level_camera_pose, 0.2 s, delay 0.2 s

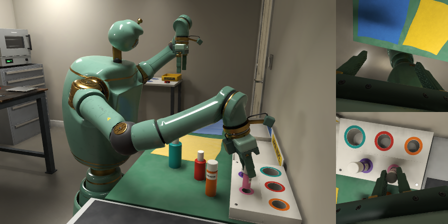R 232 355 629, 34 94 3, 12 -1 -99, 22. L 69 142 1253, 0 100 0, -27 0 -96, 110. Base. Camera 1316, 0 28 96, 100 -1 0
R558589407534594503512499401022 L517535563500600500473500404110 B500500500

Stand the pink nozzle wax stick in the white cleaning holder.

R558592407534594503512499401012
